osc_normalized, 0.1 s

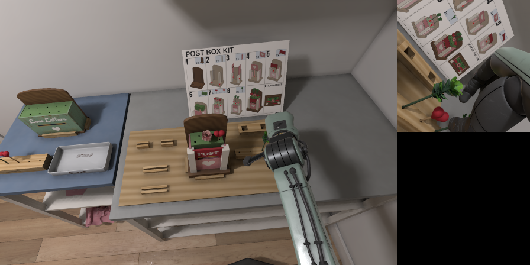R 580 -205 924, 9 -47 -88, 94 -27 23, 15, tips 20 32 148, 21 80 150, 8 53 90, -13 49 80. Base. Camera 283 143 1506, 56 -12 -82, -28 -96 -5

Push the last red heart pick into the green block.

[-0.001, -0.001, -0.064, -0.008, 0.013, 0.000, 0.74, 0.000, 0.000, 0.000, 0.000, 0.000, 0.000, 0.000, 0.000, 0.000, 0.000, 0.000, 0.000, 0.000, 0.000, 0.000]
